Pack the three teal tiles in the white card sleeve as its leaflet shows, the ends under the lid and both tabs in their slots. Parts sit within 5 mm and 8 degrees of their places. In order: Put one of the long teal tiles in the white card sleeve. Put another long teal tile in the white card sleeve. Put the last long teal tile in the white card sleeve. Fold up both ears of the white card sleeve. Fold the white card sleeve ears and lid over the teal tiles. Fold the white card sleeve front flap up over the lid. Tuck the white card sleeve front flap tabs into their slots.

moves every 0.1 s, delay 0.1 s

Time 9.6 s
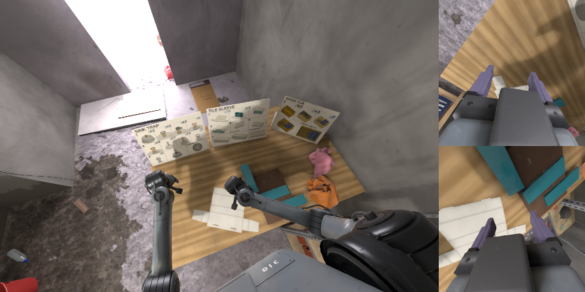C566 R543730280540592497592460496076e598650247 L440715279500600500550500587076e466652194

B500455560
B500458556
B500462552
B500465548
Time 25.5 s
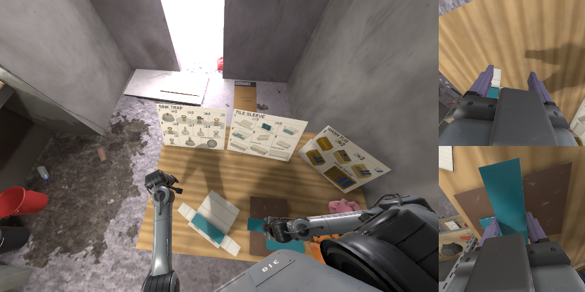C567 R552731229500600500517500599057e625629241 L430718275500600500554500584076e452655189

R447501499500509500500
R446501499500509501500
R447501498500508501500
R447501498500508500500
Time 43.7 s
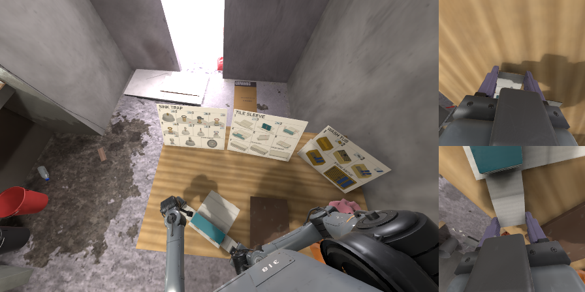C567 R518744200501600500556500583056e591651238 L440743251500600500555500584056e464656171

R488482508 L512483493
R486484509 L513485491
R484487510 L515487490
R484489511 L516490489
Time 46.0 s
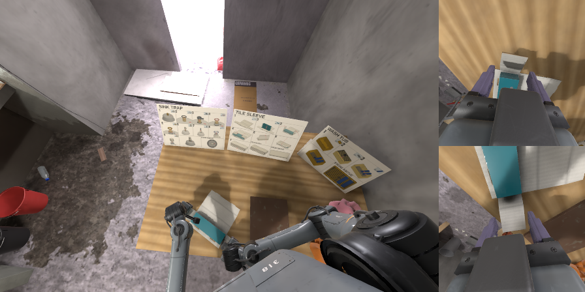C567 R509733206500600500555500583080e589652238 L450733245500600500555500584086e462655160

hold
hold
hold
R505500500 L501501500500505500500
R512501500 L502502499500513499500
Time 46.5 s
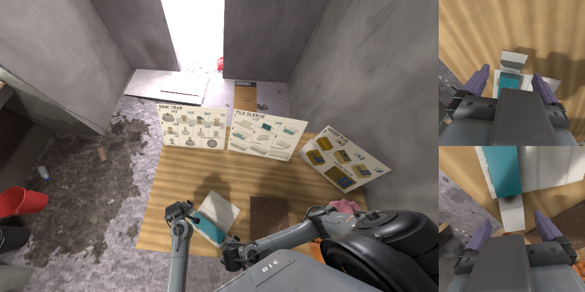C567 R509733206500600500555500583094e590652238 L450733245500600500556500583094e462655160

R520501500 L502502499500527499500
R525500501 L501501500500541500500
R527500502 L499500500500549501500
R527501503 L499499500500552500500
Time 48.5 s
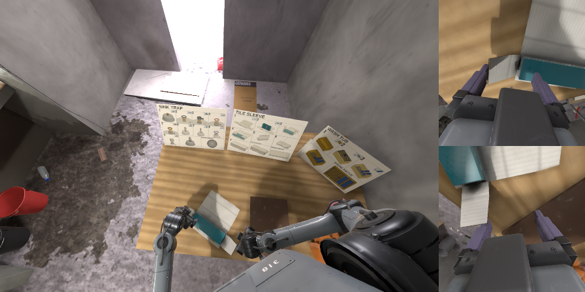C567 R526736216500600500555500584094e604645241 L455735241511598517583500445094e458651146

R480489513 L518485486512500492500
R480491514 L520487486513500491500
R480494513 L521491485513500491500
R481498513 L520495486513500491500e513486477
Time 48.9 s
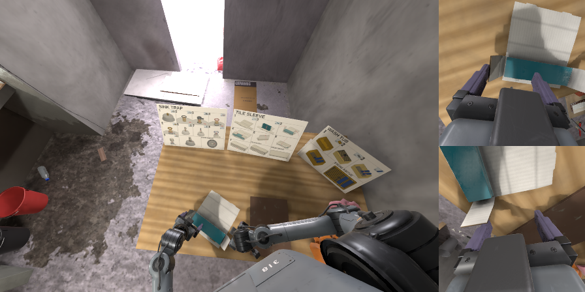C567 R517731222500600500555500583094e600648237 L463728235523591535583500445094e466645133

R483502511 L517499487512500491500
R485504510 L516502488511500492500
R486507510 L514505489511500493500
R488511509 L512508490510500493500
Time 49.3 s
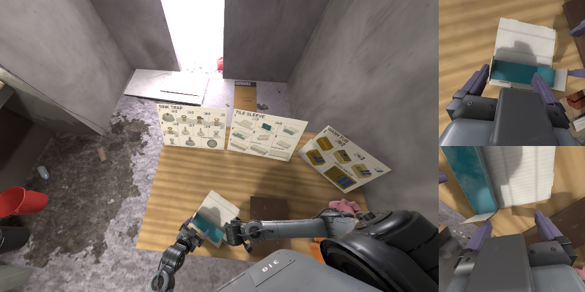C567 R510732227501600500555500583094e595650234 L471728229533580550583500445094e469641127

R490513507 L510510492508500494500
R492514506 L508511494506499495500
R495513504 L507512495505500496500
R497510502 L506513496504500497500
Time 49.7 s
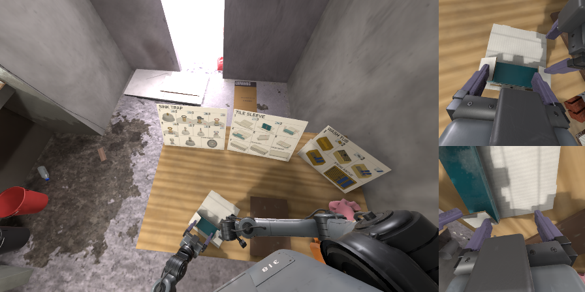C567 R506738230500600500555500583094e590652233 L475732226539570560584500445094e468640126

R499507501 L504513497
R500505501 L503512498501500499500
L501509499
L500507500
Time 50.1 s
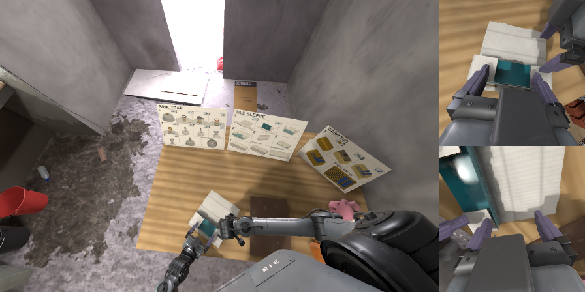C567 R505741230500600500555500583094e589652234 L477738225541567562583500445094e467642128

R501501500 L500505500
R500501500 L500504500
L500504500
L500505499
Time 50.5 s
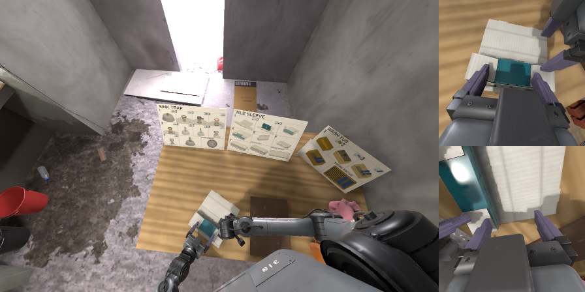C567 R505741230500600500555500583094e589652234 L477739225541566562583500445094e466642129

hold
hold
R503492504
R506486509
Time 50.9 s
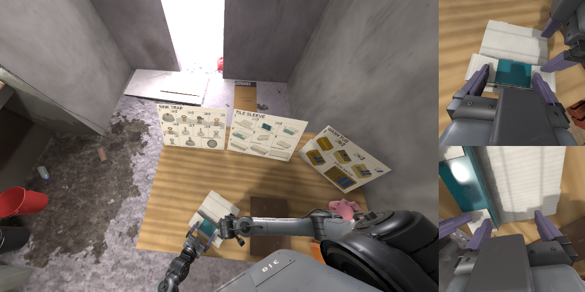C567 R505740231500600500555500583094e590652233 L477739225541566563583500445094e466643129

R509489519
R508495529e507498496
R509499538e503499495
R510501544e499500494
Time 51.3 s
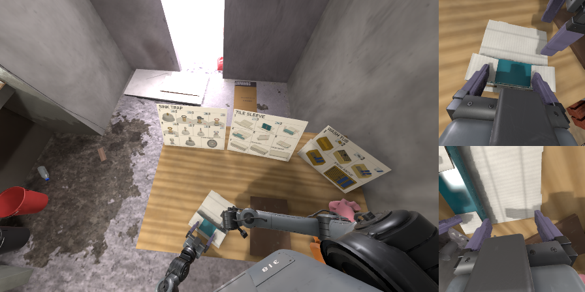C567 R510737246500600500555500583094e593651231 L477739225541566563583500445094e466643129

R510502546
R509502545
R509503542
R508505539
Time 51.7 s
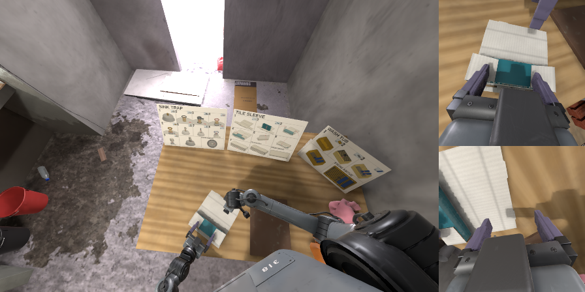C567 R513738263500600500555500583094e589652230 L477739225541566563583500445094e466643129

R505508534
R503511528
R502511521
R502509515
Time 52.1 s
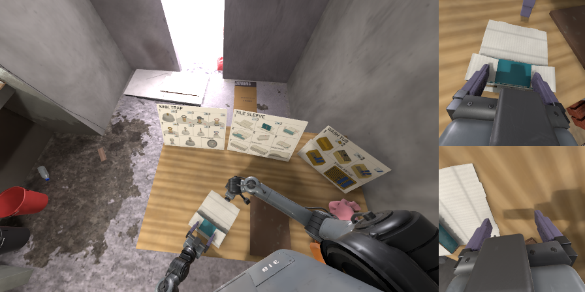C567 R514743276500600500555500583094e585653234 L477739225541566563583500445094e466643129

R501506509
hold
R500500501
hold
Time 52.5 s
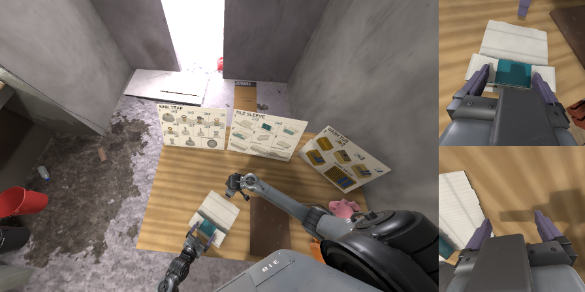C567 R515744278500600500555500583094e584654236 L477739225541566563583500445094e466643129

hold
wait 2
R497507500500496500500
R494514501500493500500
R494514500500494500500
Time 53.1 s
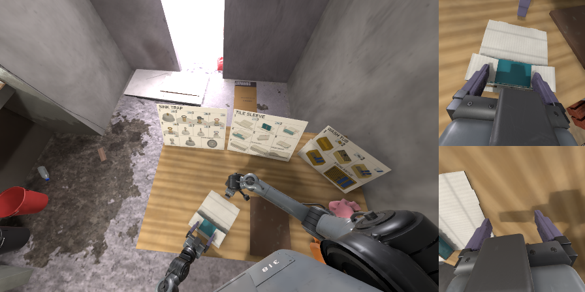C567 R514746278500600500552500585094e582654239 L477739225541566563583500445094e466643129

R497512499500496500500
R498508498
R499504498
R499502498
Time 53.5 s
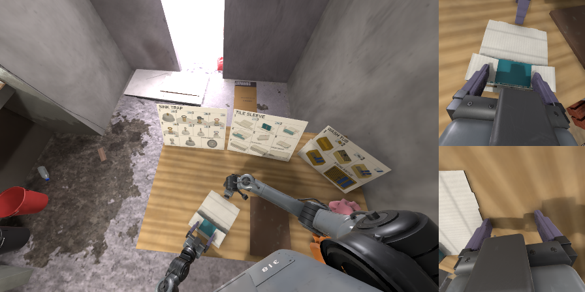C567 R512751278500600500548500588094e581654241 L477739225541566563583500445094e466643129

R500502498
R499501498
R498500497
R498500496
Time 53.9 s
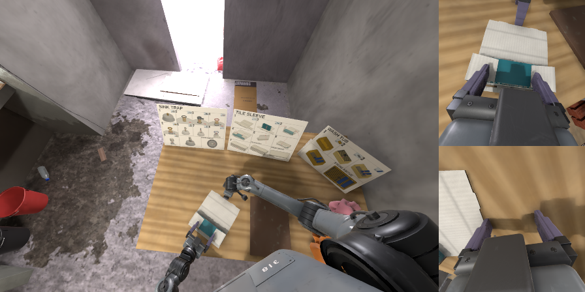C567 R512751277500600500548500588094e580654241 L477739225541566563583500445094e466643129

R499500497500500501500
R499496497501500503500
R499491497503500505500
R498486496505500508500
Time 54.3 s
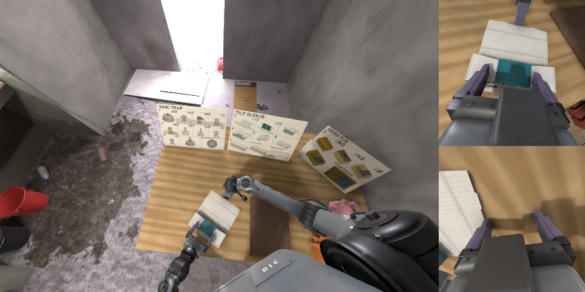C567 R511750277498600502548499588093e584653240 L477739225541566563583500445094e466643129

R497482495507500511500
R497480493508501513500
R496480491507502513500
R497481488503505510500
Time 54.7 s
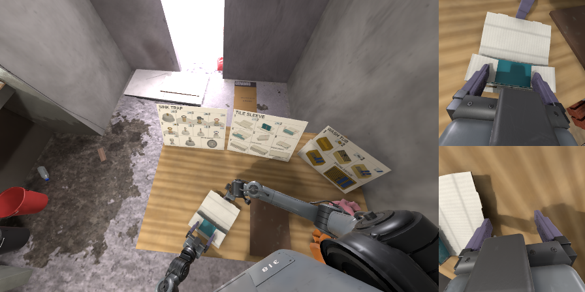C567 R511742276482597514550497586093e598649238 L477739225541566563583500445094e466643129

R498481486499509506500
R497482486497509502500
R496483486497506500500
R494484486496503498500
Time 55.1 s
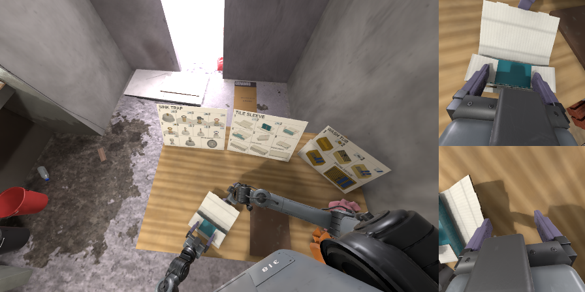C567 R510733271477596516561501579093e602647233 L477739225541566563583500445094e466643129

R492484485495501496500
R490484482495500494500
R488484480495500493500
R487485479495500493500
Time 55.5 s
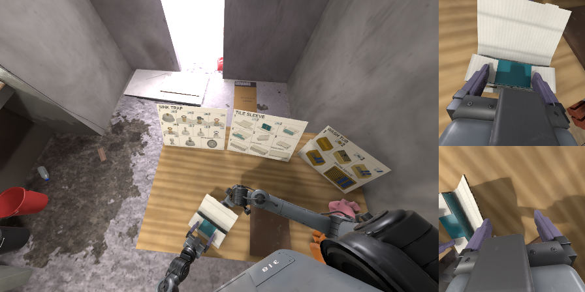C567 R506725265486599510562501578093e596650228 L477739225541566563583500445094e466643129

R486486477495500493500
R484488476495499493500
R483491477496497494500
R483493478497495495500
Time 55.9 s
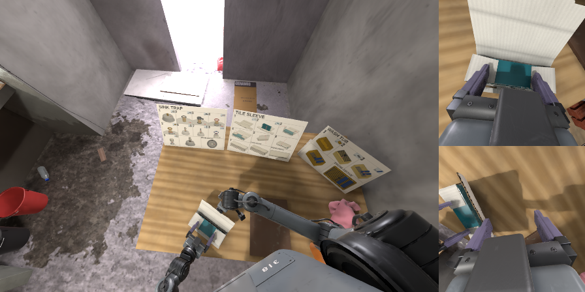C567 R501720257495600503561501579093e586653223 L477739225541566563583500445094e466643129

R484494480498495495500
R484496480499496497500
R484497480
R486498479
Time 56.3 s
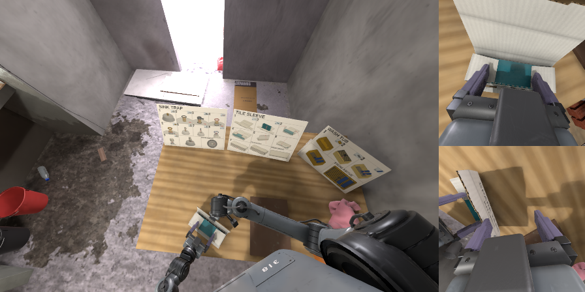C567 R494717248500600500555500583094e580654225 L477739225541566563583500445094e466643129

R486500479
R486503480
R487505481
R490506484
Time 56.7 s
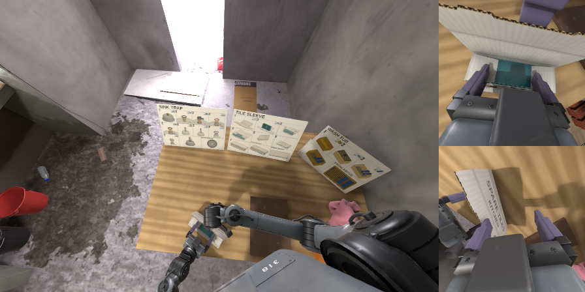C567 R488718239500600501556499583094e577655228 L477739225541566563583500445094e466643129

R492506488
R496504493
R498502497
hold
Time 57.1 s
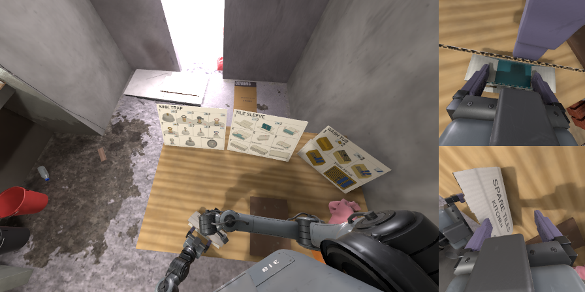C567 R486720236500600500556500583094e575655229 L477739225541566563583500445094e466643129

hold
R499502497 L499499497
R497504495 L498494494
R496505493 L494489489
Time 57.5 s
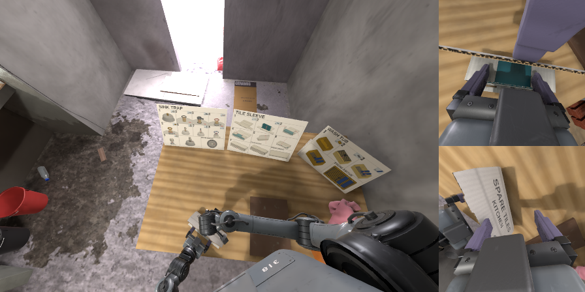C567 R485720234500600500556500583094e574656229 L476738224541567562583500445094e466642128

R495507493 L488488483
R495508492 L482489474499500501500e496487481
R495509492 L478489468498500501500e495485479
R495510492 L478488468498500501500
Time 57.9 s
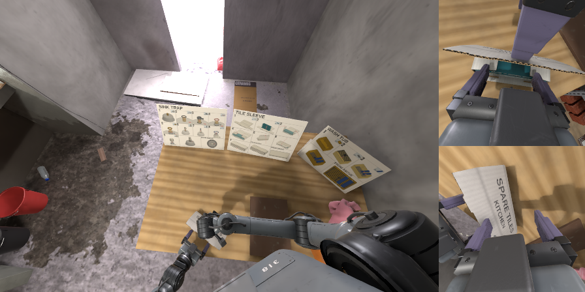C567 R483723231500600500556500583094e572656231 L470733213540568561583500445094e465636120

R495511493 L479488470498500502500
R495513493 L483488473497500502500
R496514493 L485488477496500502500
R496515494 L487490483497500502500
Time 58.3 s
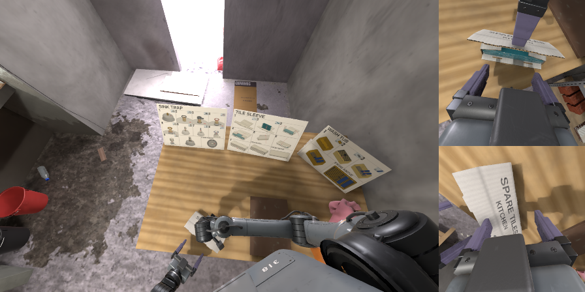C567 R481727228500600500555500583094e569656232 L462728202539572558583500445094e461628111

R497517494 L492493488498500502500
R497519495 L497497494
R498519496
R499517498 L500500500
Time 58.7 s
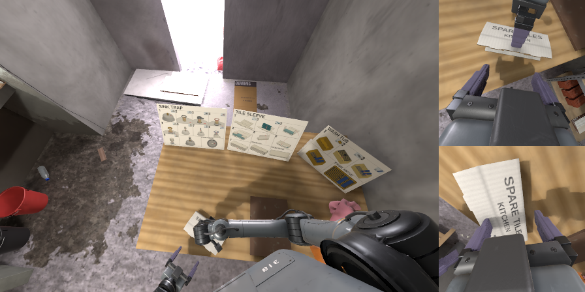C567 R479735225500600500556500583094e566656233 L459725198537574556583500445094e461626109

R500515499 L500500500
R500513500
R500510500
R500508499
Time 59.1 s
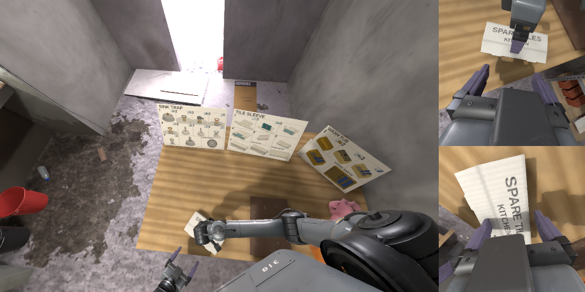C567 R478741225500600500556500583094e563656234 L459725198537574556583500445094e461625109

R500508499
R500512499
R500515499
R500517499501500499500e491499506
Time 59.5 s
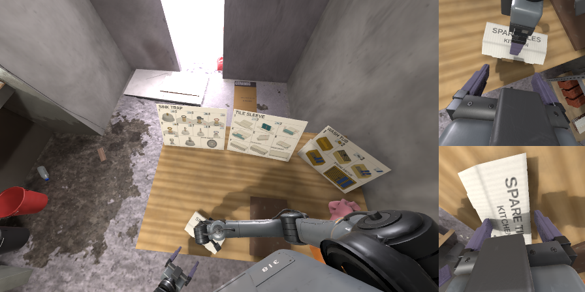C567 R478742225499600499555502583094e563656233 L459725198537574556583500445094e461626109

R502516500
R503511502
hold
R504504504
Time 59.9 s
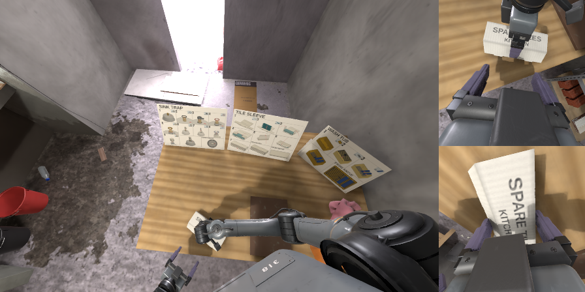C567 R477747224499600498555502583094e561656234 L459725198537574556583500445094e461626109

R504503504
hold
hold
hold
L502501501
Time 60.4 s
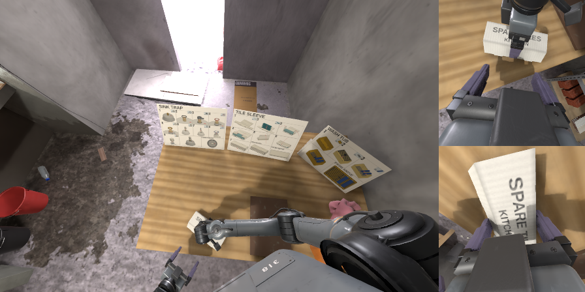C567 R478747224499600498555502583094e561656234 L459725198537574556583500445094e461626109

hold
L501500501
hold
hold
R504502504502500498469
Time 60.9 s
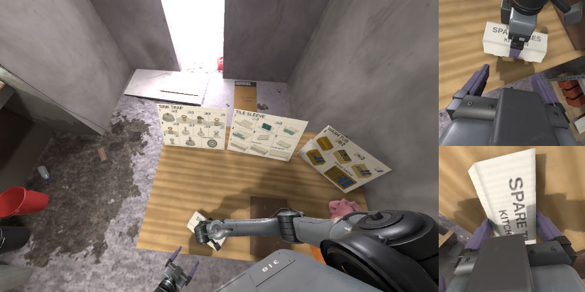C567 R478747224499600499555502583094e561656234 L459725198537574556583500445094e461626109

R505502505503500498500
R506501506503500498500
R506501507
R506501507503500498500
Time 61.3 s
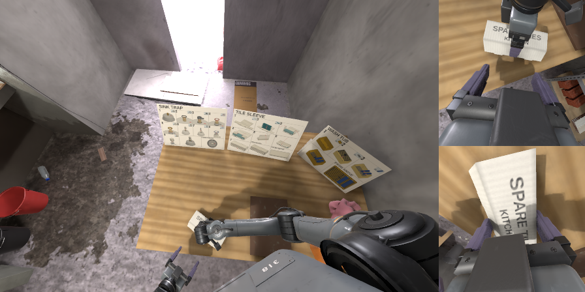C567 R479746226500600501555499583081e561656235 L459725198537574556583500445094e461626109

R504500504
R502500503
R502499503501500499500
hold
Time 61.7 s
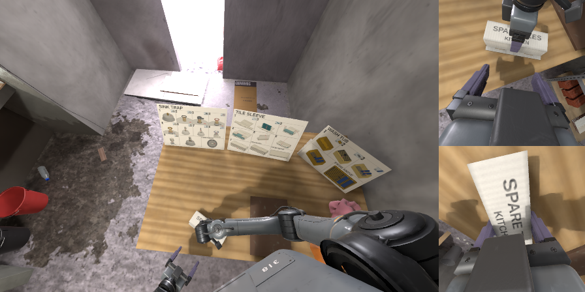C567 R480747227501600502555498583071e562656236 L459725198537574556583500445094e461626109

hold
hold
R500500501502500499500
R500502501502500498500
R501502502502500498500
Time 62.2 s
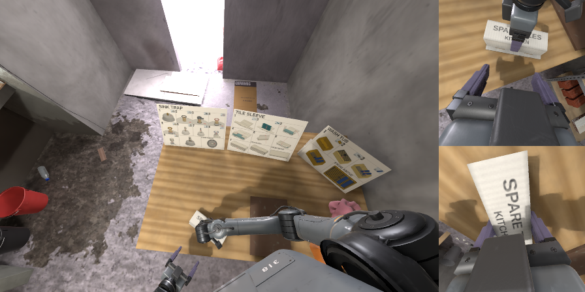C567 R480747227502600503555497583071e561656236 L459725198537574556583500445094e461626109

R501504502
R501505502503500498500
R502506503
R502507503503500498500
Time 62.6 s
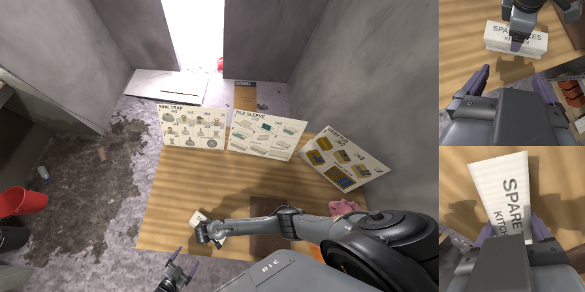C567 R480747227502600504555495583071e561656237 L459725198537574556583500445094e461626109

hold
R502506503503500498500
R501505502
R501503502
R501502502502500498500
hold
